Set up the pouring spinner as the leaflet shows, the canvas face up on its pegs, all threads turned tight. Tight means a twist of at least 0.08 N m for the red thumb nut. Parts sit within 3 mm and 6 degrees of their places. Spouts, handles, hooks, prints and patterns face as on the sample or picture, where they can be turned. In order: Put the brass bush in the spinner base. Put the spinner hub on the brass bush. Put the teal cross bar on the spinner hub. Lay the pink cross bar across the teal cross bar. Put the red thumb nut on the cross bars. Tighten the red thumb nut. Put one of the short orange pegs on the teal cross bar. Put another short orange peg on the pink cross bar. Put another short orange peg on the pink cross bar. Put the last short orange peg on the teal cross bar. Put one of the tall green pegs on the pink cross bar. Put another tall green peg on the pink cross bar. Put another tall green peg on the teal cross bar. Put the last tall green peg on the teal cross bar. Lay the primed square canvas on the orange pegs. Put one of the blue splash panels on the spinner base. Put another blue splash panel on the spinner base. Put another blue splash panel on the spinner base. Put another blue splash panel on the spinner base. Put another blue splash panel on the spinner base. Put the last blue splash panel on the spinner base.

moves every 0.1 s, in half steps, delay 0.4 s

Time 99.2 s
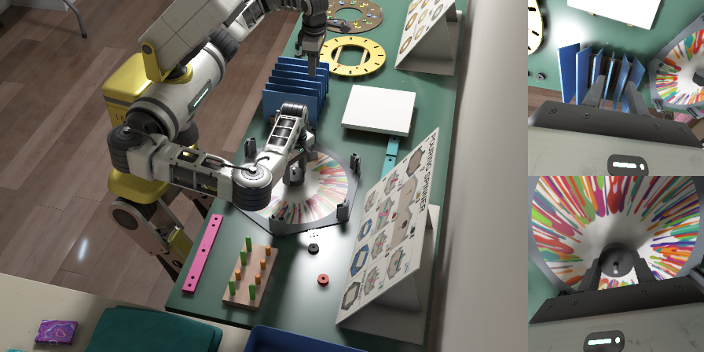C544 R504798552500600500428500431052e479736484 L522762625500600500472500404039e487733682

R500500500500500500516 L502488497500502500500
R500498500 L507478490500506500500
R500486500 L517478478500516500500
R498470496 L528488463500526500500
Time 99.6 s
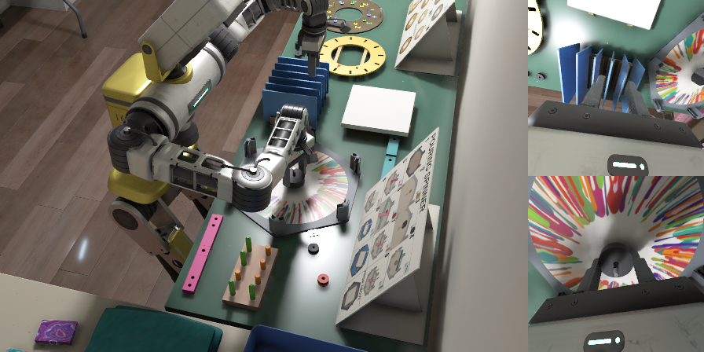C544 R504799552500600500428500431052e479736484 L522762625500600500472500404039e487733682

R493448480 L535502454500534500500
R486432459 L539512449498538499500
R475430433 L540518448498538499500
R469440416 L541522446500538500500
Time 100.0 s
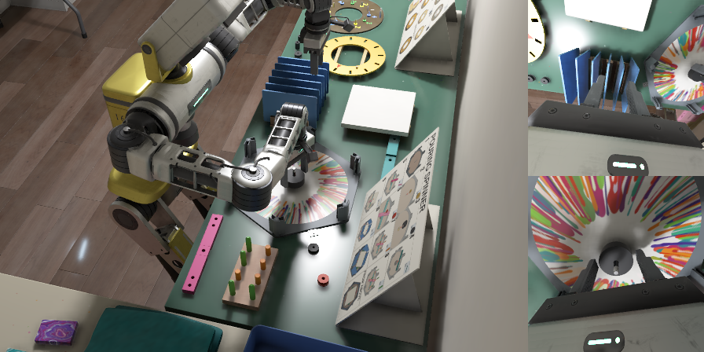C544 R504797552500600500428500431068e479736484 L524758622500600500464500407039e490729681

R467450404 L541526446500540500500
R467456402 L541528446498540499509
R465462400 L542528449498540499500e539468452
R464466399 L540530448500538500500e540470448
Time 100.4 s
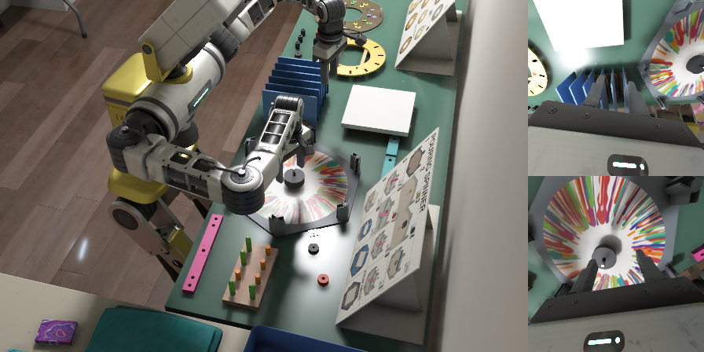C544 R500783541500600501428500431068e475729476 L533761611500600500440500420039e498719675

R463470396 L540532448500538497500
R463472396 L540534448498538499500
R463476396e402490450 L542534449498540499500
R463480396 L541536446500540500500
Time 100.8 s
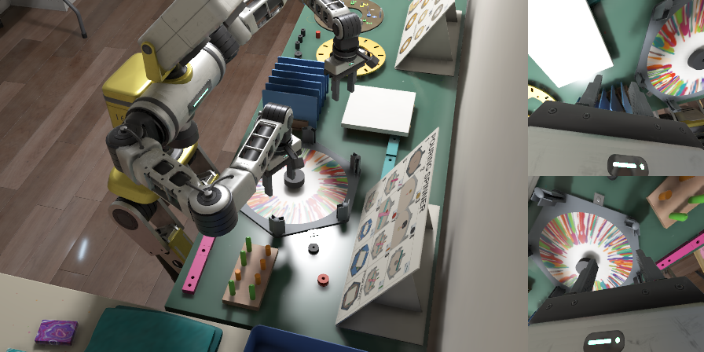C544 R493774520500600501428501431068e461725458 L542767600500600500419500441048e508712665

R465488400 L541538446500538500500
R468496410 L540540448498538499500
R477508437 L542542449498540499500
R488514466 L540542448500540497500
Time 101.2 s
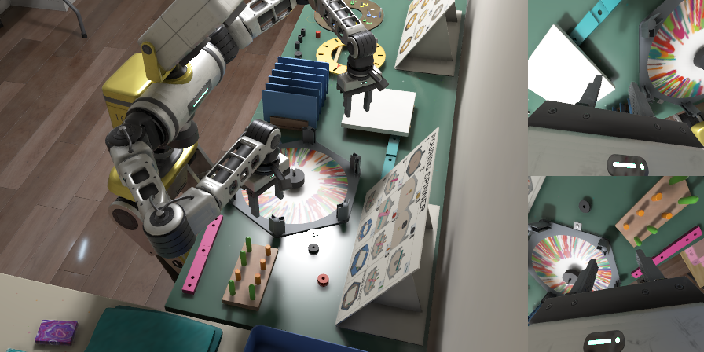C544 R485769498500600501428501431068e440723445 L550775588500600500406500467048e516709653

R495512486 L541544446501538498500e524516433
L542546449500538500500
L536542457500534500500
R502500501 L528540463498528499500
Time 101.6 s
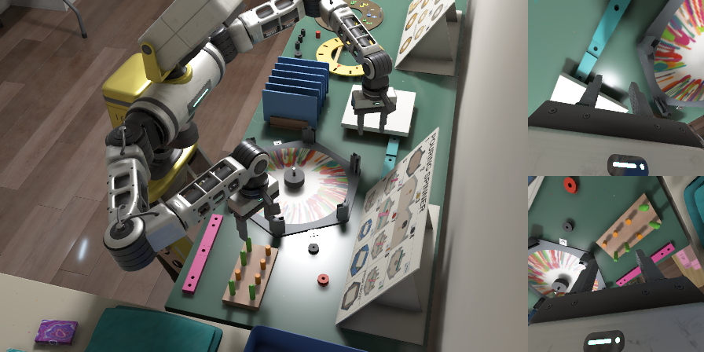C544 R479768482500600501428501431068e422725440 L559783577500600500400500495048e524712640

L519532475498518499500
L511526486500510500500
L506516495
L502508497498502499500
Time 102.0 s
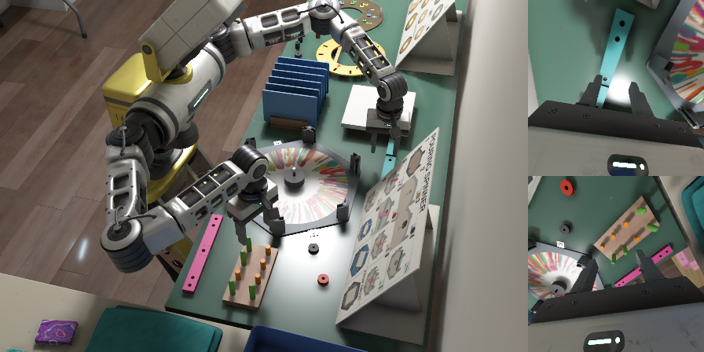C544 R479770481500600501428500431068e421725439 L567793567500600500402500521048e529717626

hold
hold
hold
L502512504501500498500
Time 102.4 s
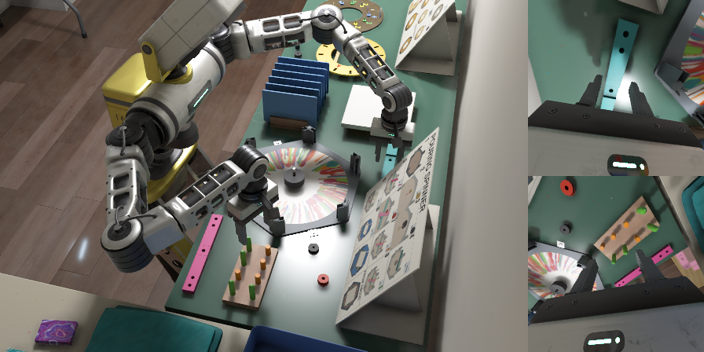C544 R479769481500600500428500431068e421725439 L569797564500600500404500528048e530722620

L505524506
L504530505502500501500
L502526501
L500516500
hold
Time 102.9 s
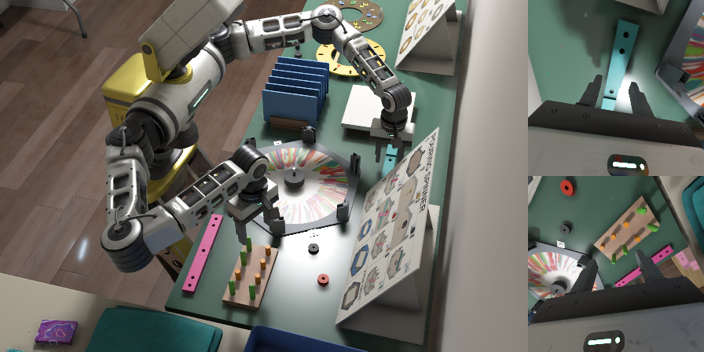C544 R479769481500600500428500431068e421725439 L570798564501600500404501529048e530722621

hold
L500500500500500500460
L500500500500500500460
L500500500500500500460
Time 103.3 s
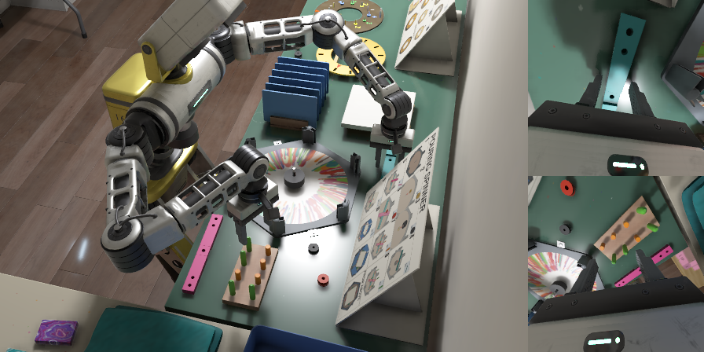C544 R479769481500600500428500431068e421725439 L570804565500600500404500529048e530725620

L499500502500500500490
L500500500500502500490
L504496495500504500490
L509492492500506500500
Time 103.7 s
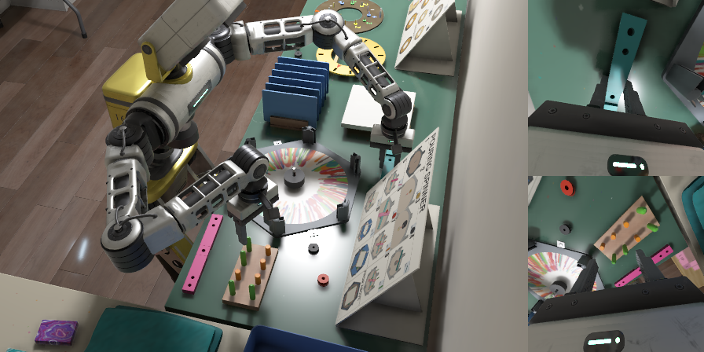C544 R479769481500600500428500431068e421725439 L570804565500600500404500529028e530725620

L517492491500514500500
L524494488500522500500e501500473
L527496488500524500500
L527494488501524498500
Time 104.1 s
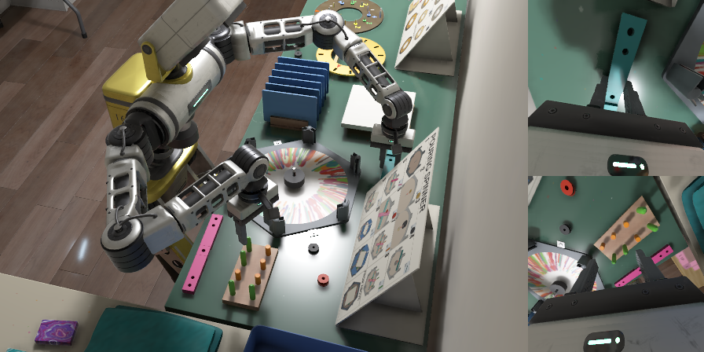C544 R479769481500600500428500431068e421725439 L571803564500600500405500530028e530725620

L519498492501518498500
L513496493498512499500
L507486498
L500472500
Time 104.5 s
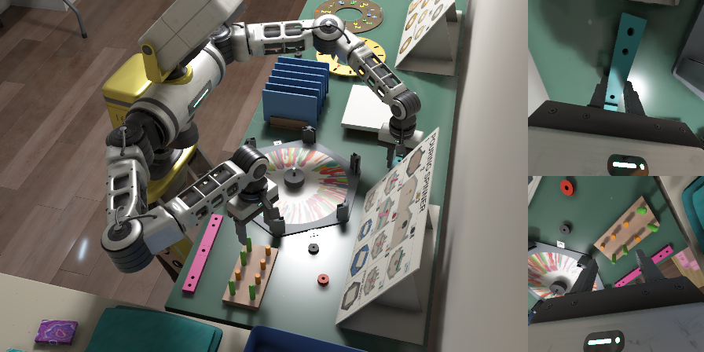C544 R479770481500600500428500431068e421726439 L576802562500600500410500545028e530726615

L494446505
L483426509
L457424520502496501500e492446550
L433434529502494501500e486444567
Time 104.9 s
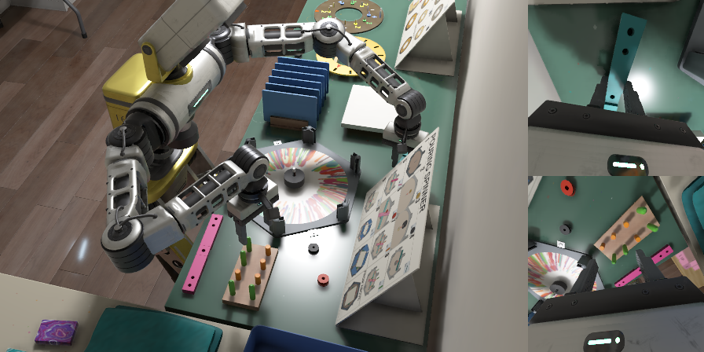C544 R479769481500600500428500431068e421726439 L578800561500600500414500551028e530727612

L414448530500492500500e483454575
L402460526500492500500e481466568
L397472517500492503500e480472555
L393480509500490503500e483478542
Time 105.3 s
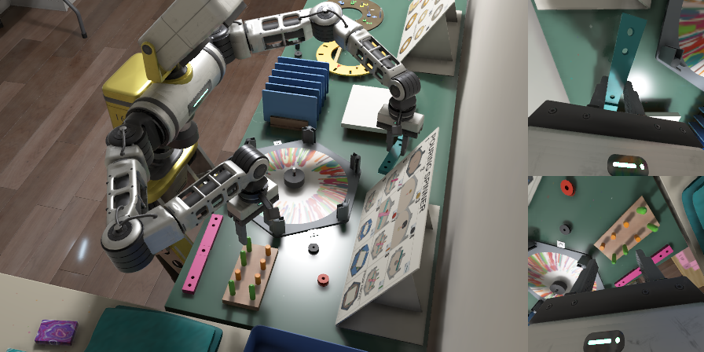C544 R479769481500600501428500431068e421725439 L572786564501600500413500550028e530718619

L391486497502490501500e487480523
L391490487502490501500e491480508
L393494476500490503500e496480489
L396498465499490502500
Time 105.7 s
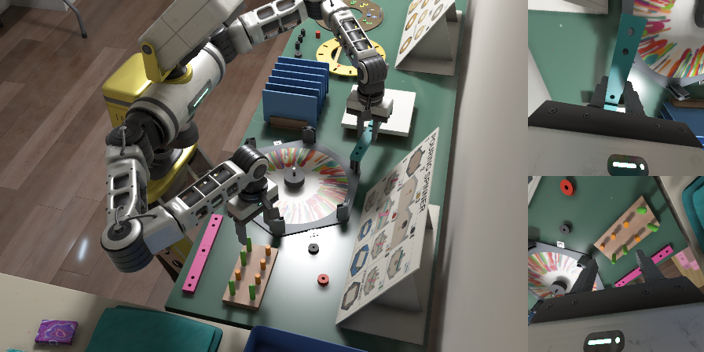C544 R479770481500600501428500431068e421725439 L551778568501600500411501545028e525710633

L401504455500490500500
L406508448500490500500
L411512439500492503500e508482418
L420516434500492503500e505486411
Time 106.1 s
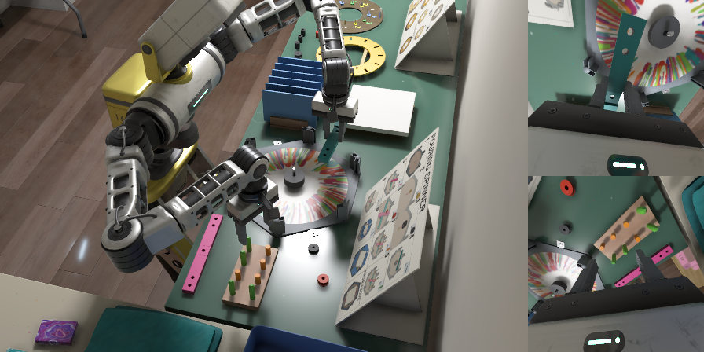C544 R479770481500600500428500431068e421725439 L528776565501600500407500538028e523705636

L438520440499492502500e500494417
L456522452
L478524473
L493524490
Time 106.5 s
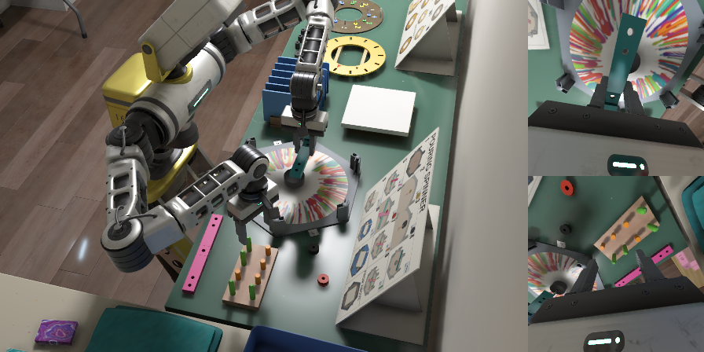C544 R479769481500600500428500431068e421725439 L509777553500600501405500532028e525702622

L501518498
L500510500
hold
hold
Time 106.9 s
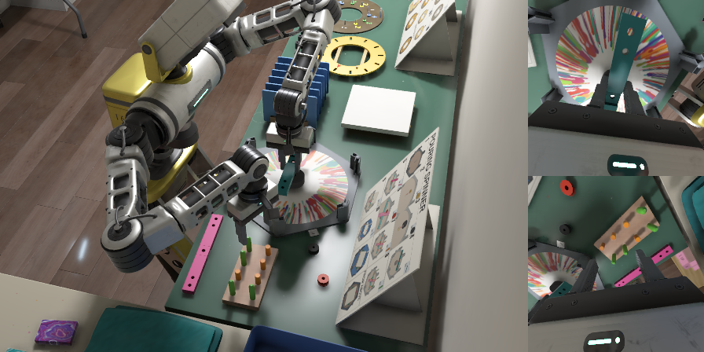C544 R479770481500600500428500431068e421725439 L501782544500600500404500529028e525702608

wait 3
L503508502501498498500
L504516505
L502524504
L500526503
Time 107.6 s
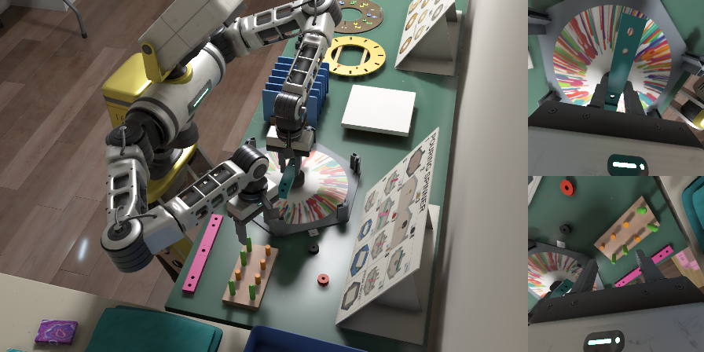C544 R479769481500600500428500431068e421725439 L501784544500600500404500529028e525703607

L500524500
L500520500
hold
L500510500
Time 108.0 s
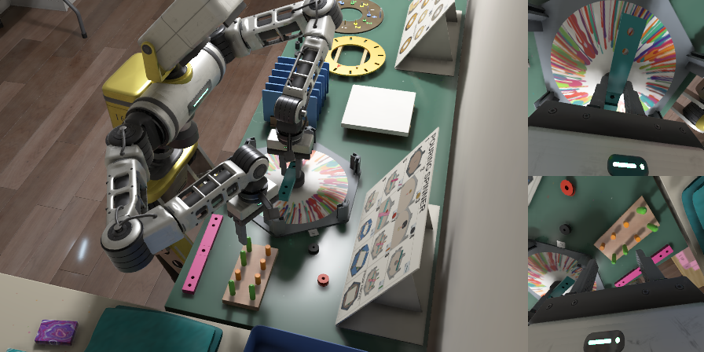C544 R479769481500600500428500431068e421725439 L502788545501600501404500528028e526705607

hold
hold
L501506498
L503504500
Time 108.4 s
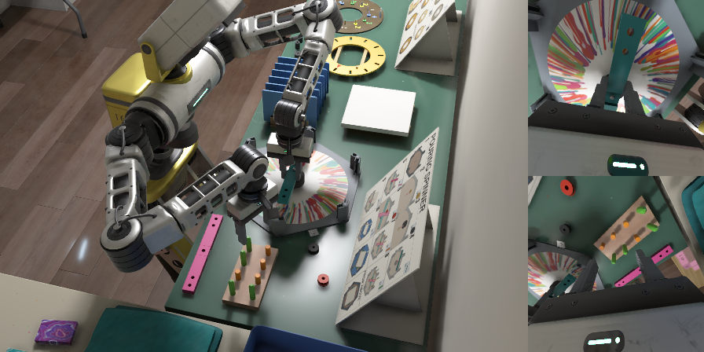C544 R479769481500600500428500431068e421725439 L501790545501600501404501528028e526706605

L503504500499498502500
L502504501
hold
L499504502500502500500
L497504500500504500500
hold
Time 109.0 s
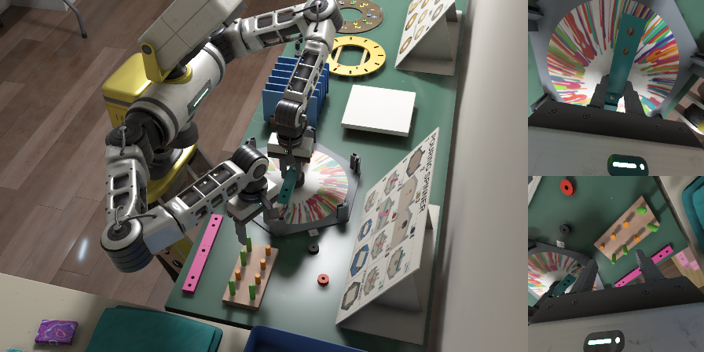C544 R479770481500600500428500431068e421725439 L502790545500600501404500528028e526706606

L498504499500498500500
L500504497
L501504498499498502500
L503502500
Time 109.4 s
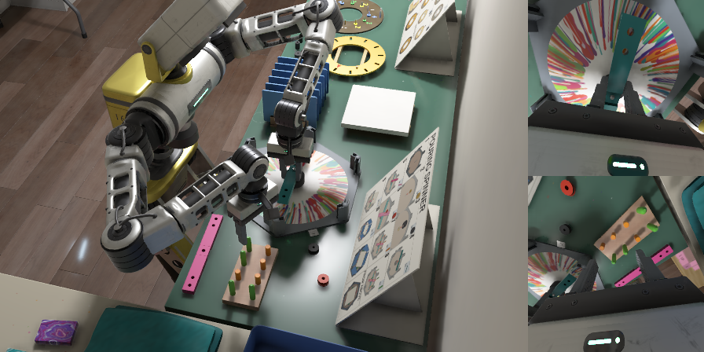C544 R479769481500600500428500431068e421725439 L501790545501600501404500529028e526706605

L502502501
L499504502
L499504502
L499502502500502500500
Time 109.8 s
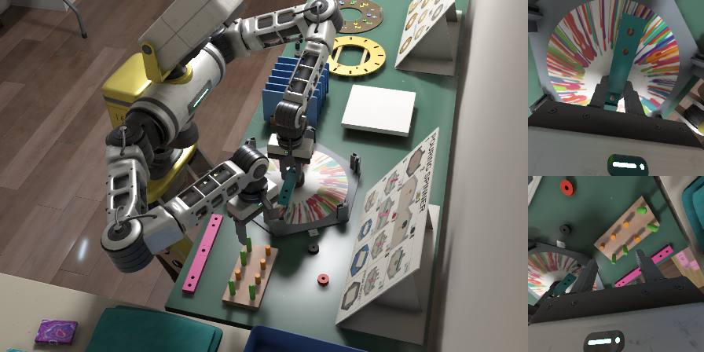C544 R479770481500600501428500431068e421725439 L502791545500600501404500528028e526707605

hold
L500500500
hold
L500506500
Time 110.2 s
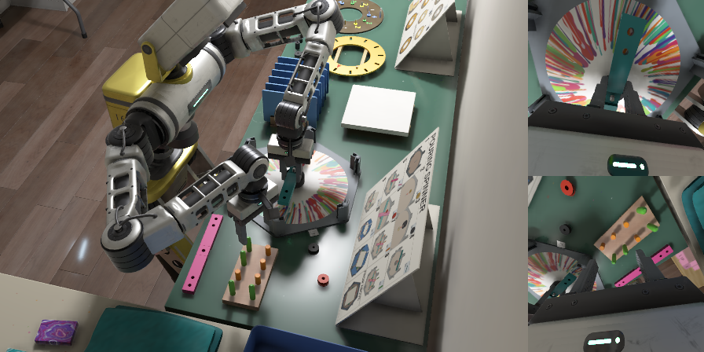C544 R479769481500600500428500431068e421725439 L502791545500600501404500528028e527707605

L500510500
L500512500e499498494
L500510500
hold
hold
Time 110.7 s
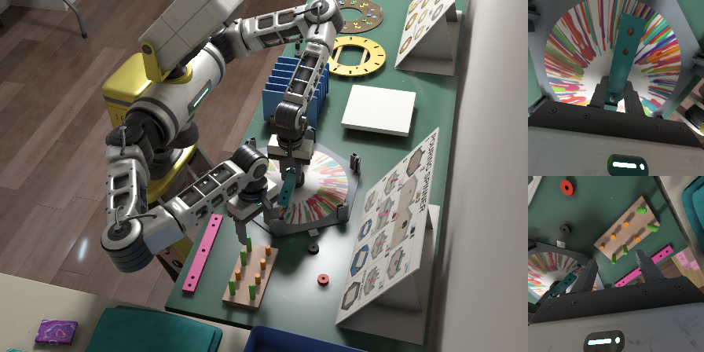C544 R479769481500600500428500431068e421725439 L501792545500600501404500528028e527707605

hold
L500500500500500500513
hold
hold
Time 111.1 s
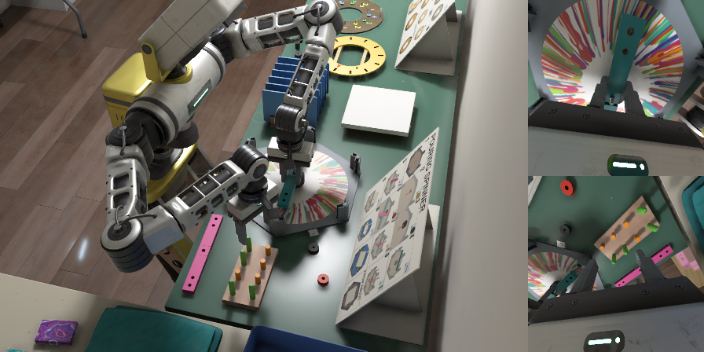C544 R479769481500600500428500431068e421725439 L501794545500600501404500528028e527708604

hold
L500496500
L500488500
L500474500
L500460500
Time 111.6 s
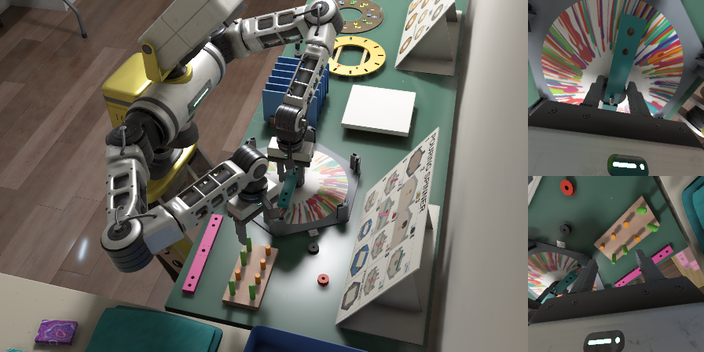C544 R479769481500600500428500431068e421725439 L501794545500600501404500528041e527708604

L500458500
L500468500
L500482500
hold
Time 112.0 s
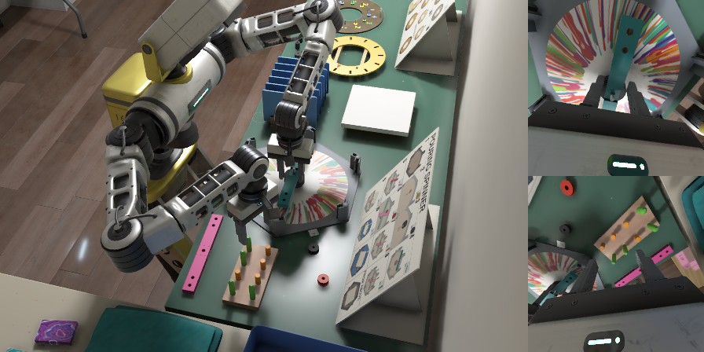C544 R479769481500600500428500431068e421725439 L501790545500600501404500528041e526706605

hold
hold
B498500505
B492500519
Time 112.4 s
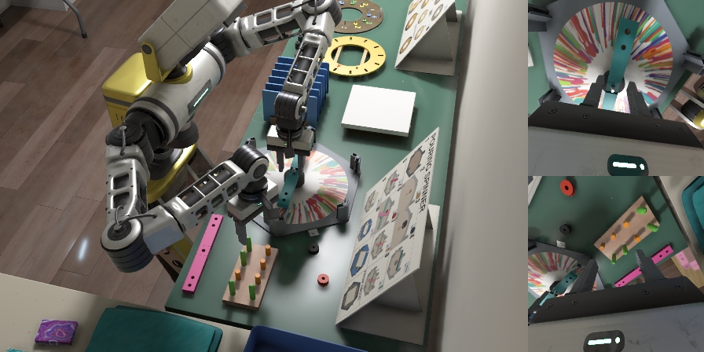C544 R479769481500600500428500431068e421725439 L501784545500600501404500528041e525703607

B484500537
R500498503498500499500 B479499551
L500498503 B477499555
B479499550
L500500500 B485499537
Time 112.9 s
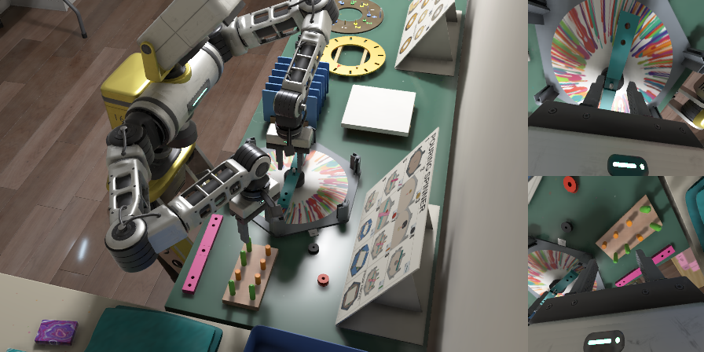C544 R480770484500600501430500428068e423725440 L501784549500600501403500525041e523703610

B493499518
hold
R500502497
hold
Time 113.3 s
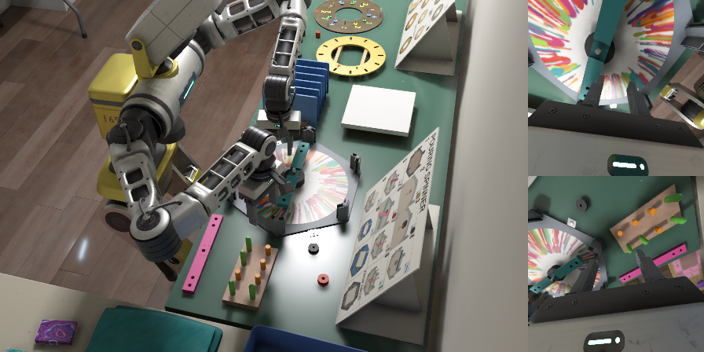C544 R484769497500600500442500419068e434725445 L494784564500600501400500510041e508703628

L498500499
hold
hold
hold
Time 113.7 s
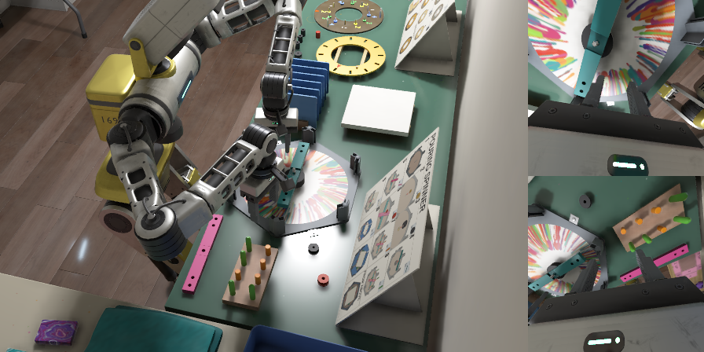C544 R484770498500600500443500418068e436725446 L493784566500600501400500508041e504703632

R495490496 L497486498
R487482490 L492474491497500500500
R465482473 L471470468493504502500
R446490456 L450474444489506504500
R436500446 L431488425485508503500e497492438
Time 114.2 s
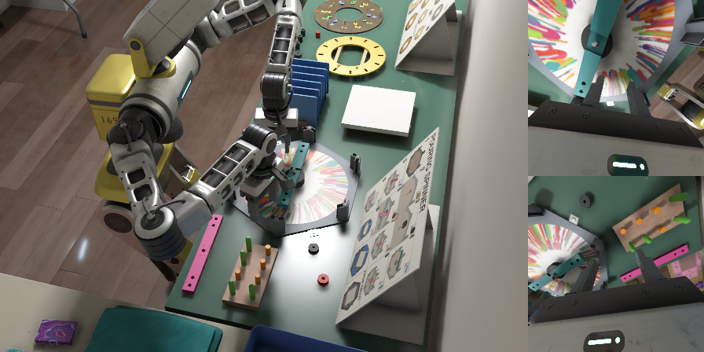C544 R484769498500600500443500418068e436725446 L493784565500600501400500508041e504703631

R438510450 L425506417483508502506
R457516464 L423518416482508504500
R477516480 L426524416482508504500
R490510493 L428528417482508504500
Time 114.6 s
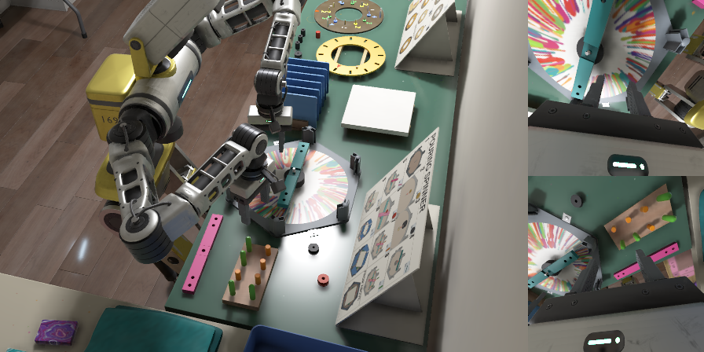C544 R477766493500600500443500418068e427725443 L487779559499600496401499511041e504701628

L428534417482508504500e484520415
L428538420482508504500
L433540423483506502500
L444538432484504501500
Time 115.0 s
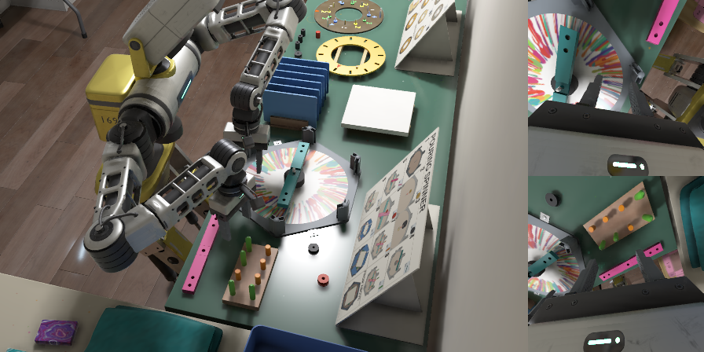C544 R468769485500600500443500418068e412727441 L471781541496599484401499517047e503703611

L456536446487504500500
L474530465
L486522479497502500500
L496514489
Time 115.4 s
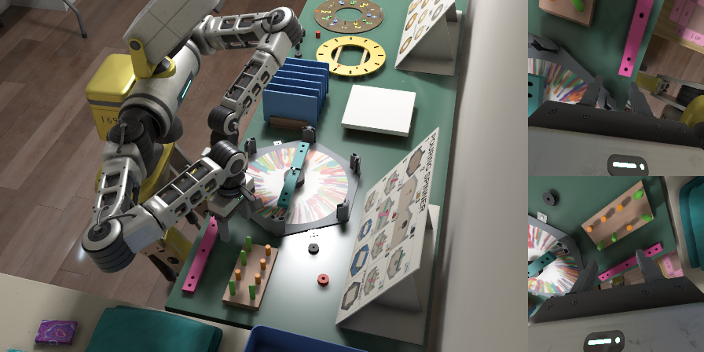C544 R467769485500600500443500418068e411727441 L456789524493596473402499522047e499708593

L498508496
hold
hold
hold
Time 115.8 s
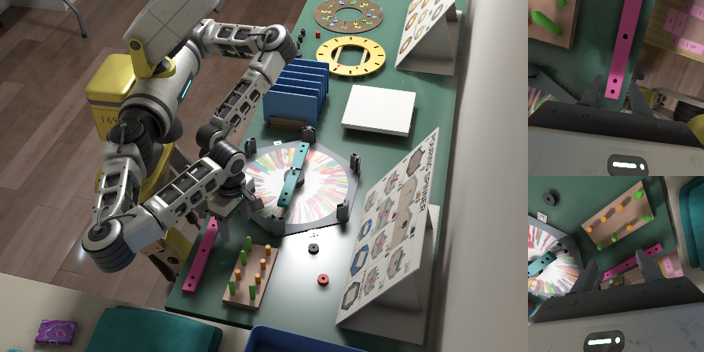C544 R467769485500600500443500418068e411727441 L449795515492594468403500524047e495714584

L501514498497500500500
L500528497497502500500e504524498
L498534493e507544498
L497530490e507552498
L498518493e502534497
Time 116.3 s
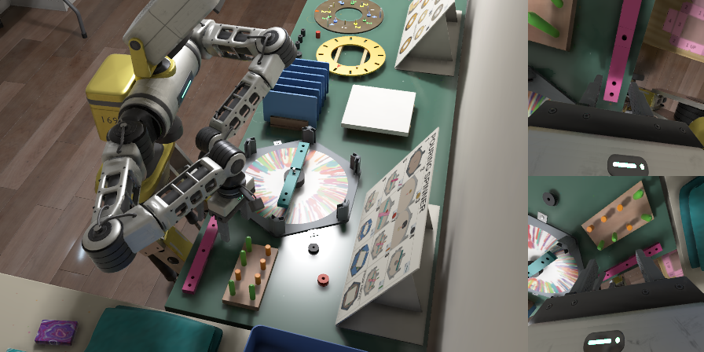C544 R467769485500600500443500418068e411727441 L449796515492594467403500524047e495714583

L500506497
hold
L500500500500500500460
L500500500500500500460
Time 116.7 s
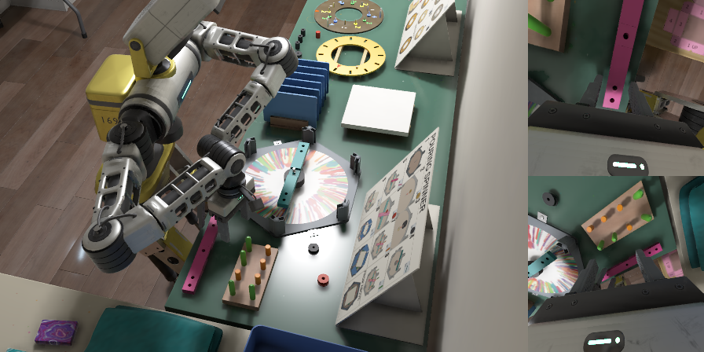C544 R467769485500600500443500418068e411727441 L449803513491594466403500525047e496722583

L500500500500500500460
hold
L500498503
L503488502500502500500
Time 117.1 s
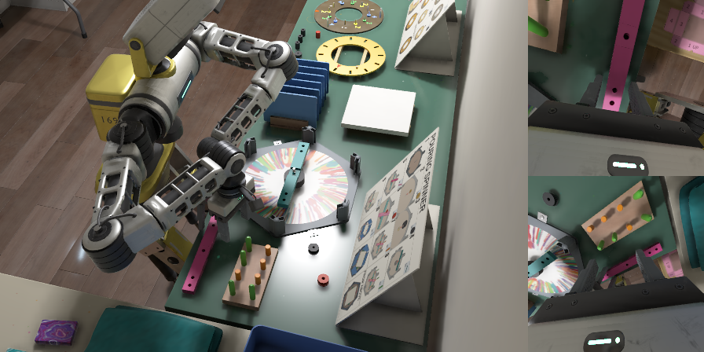C544 R467769485500600500443500418068e411727441 L449804513491594466403500525041e496724582

L508474503501506498500
L524460511502514497500
L541454519505524496500
L552456524505532496500
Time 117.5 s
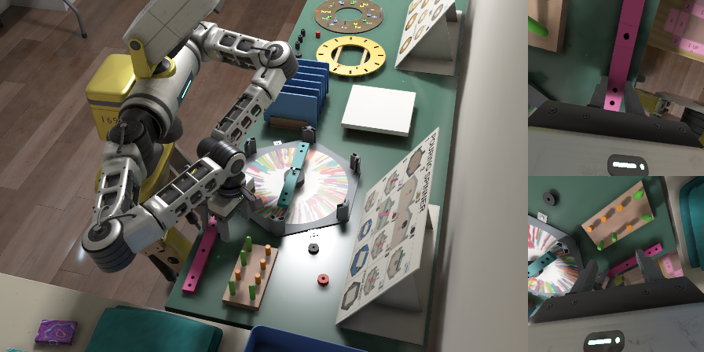C544 R467769485500600500443500418068e411727441 L449803513491594466403500525028e496724583

L556464525505536496500
L558470527505538496500
L558474527505538496500
L558478527502538497500
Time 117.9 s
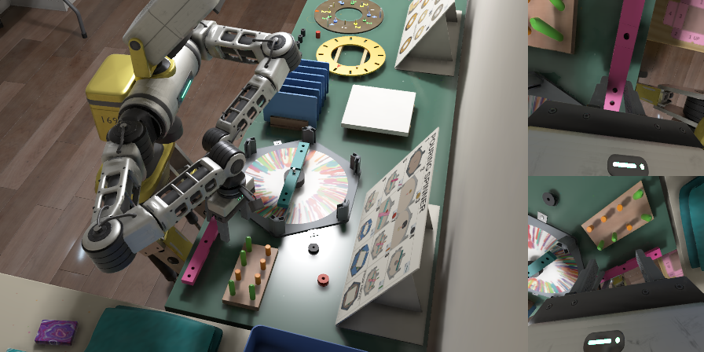C544 R467769485500600500443500418068e411727441 L454796516490595469406501535028e499719588

L558480527502538497500
L558482527504538498500
L558482527504538498500
L558484527503538500500
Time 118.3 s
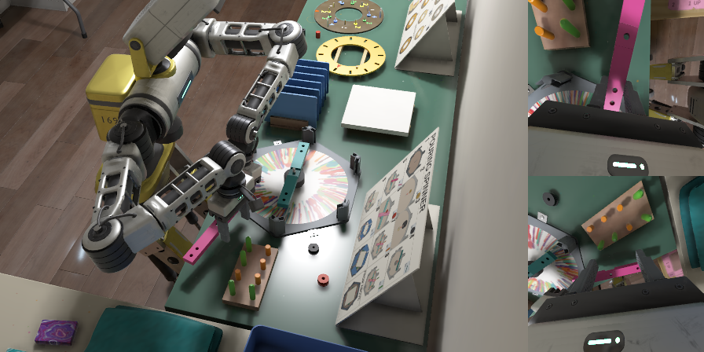C544 R467769485500600500443500418068e411727441 L466789521485596477419502559028e503718598

L558486527502538501500e506502522
L557488528502538501500
L558486527502538501500
L558488527502538501500
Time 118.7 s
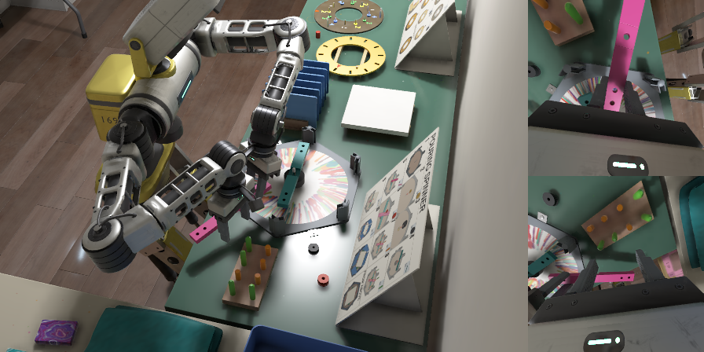C544 R467769485500600500443500418068e411727441 L478785527480597484439501579028e506720605

L558490527500538503500
L558490527500538503500
L558490527499538504500
L557492528501538506500
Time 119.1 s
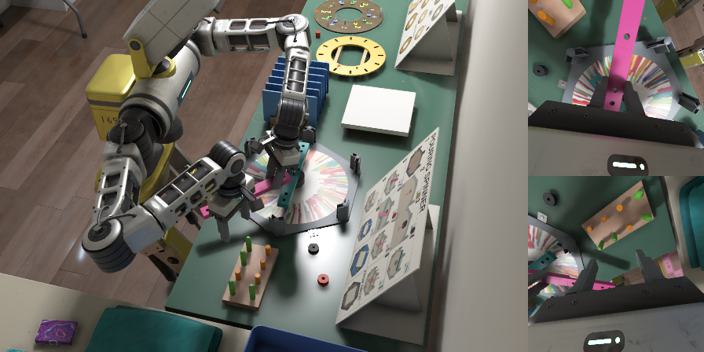C544 R467769485500600500443500418068e411727441 L490782533476597491463499593028e507721609

L557496528501536506500
L558498527498536506500e500504487
L556500525498536506500e497500488
L549506522498532506500
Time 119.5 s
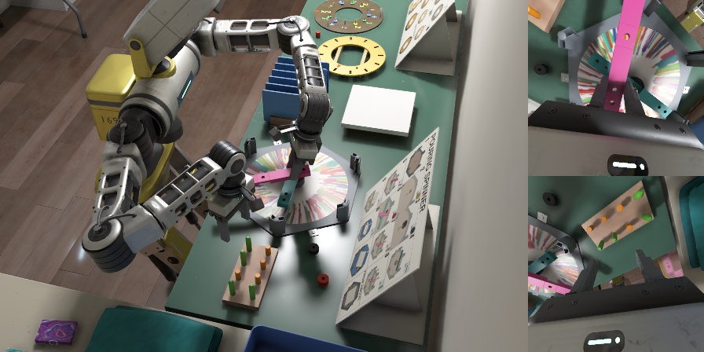C544 R467769485500600500443500418068e411727441 L503780539472596499490498600028e508723611

L535512517499524504500
R500500500 L520518510500514503500
L508522503
L503518500
